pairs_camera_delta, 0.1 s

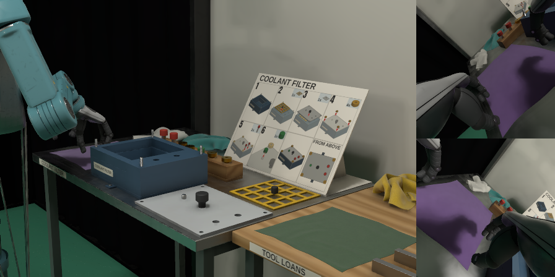R -345 25 1764, 0 97 24, 79 -14 59, 45, tips 15 16 125, 21 76 126, 4 76 125. L -470 -15 1921, 0 97 24, -79 15 -59, 45, tips 15 -16 125, 21 -76 126, 4 -76 125. Base. Camera 511, 0 -97 -24

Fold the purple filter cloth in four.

R: position x=+0 y=+2 z=+1 rotation rx=+0.0 ry=+0.0 rz=+0.0 grip=-6 thumb thumb_x=+0 thumb_y=+3 thumb_z=-1 index index_x=+0 index_y=-2 index_z=-1 middle middle_x=+0 middle_y=-1 middle_z=+0 | L: position x=+0 y=+2 z=+1 rotation rx=-0.1 ry=+0.0 rz=+0.0 grip=-3 thumb thumb_x=+0 thumb_y=-1 thumb_z=+0 index index_x=+0 index_y=+2 index_z=+0 middle middle_x=+0 middle_y=+1 middle_z=+0 | base forward=+0 left=+0 turn_left=+0.0
